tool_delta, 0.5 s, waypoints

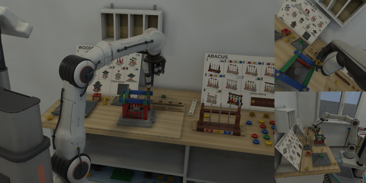R 62 567 1436, 0 100 -1, 9 1 100, 21, tips 22 42 177, 33 85 178, 9 84 178, -14 60 79, -31 60 72. Base. Camera 751, 0 39 92, 100 -1 0

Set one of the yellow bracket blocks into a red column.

R500500506500500500485t501514496i499493498m499493498r500500500l501500500 B500500500
